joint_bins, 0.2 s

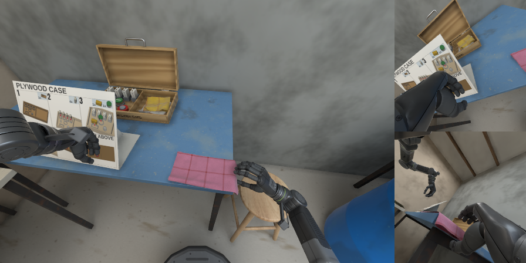R joints 2 21 -2 77 140 -76 -113, 405 -160 -4, 41 88 -26, 11 23 97, 57, tips 15 11 124, 21 83 125, 4 83 125, -13 83 122, -27 86 109. L joints 87 84 -78 136 63 -75 59, 386 317 167, -4 0 -100, -100 -8 4, 16, tips 15 -31 124, 21 -62 125, 4 -63 125, -13 -63 121, -28 -65 109. Torso joints 251. Base. Head 0 42. Camera 113 1 560, 69 0 -72, 0 -100 0

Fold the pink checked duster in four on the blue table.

128 124 126 130 125 132 128 152 128 128 128 128 128 128 128 128 128 128 128 128 128 128 128 128 147 131 131 133 139 115 44 128 128 128 128 128 128 128 128 128 128 128 128 128 128 128 128 128 128 128 128 128
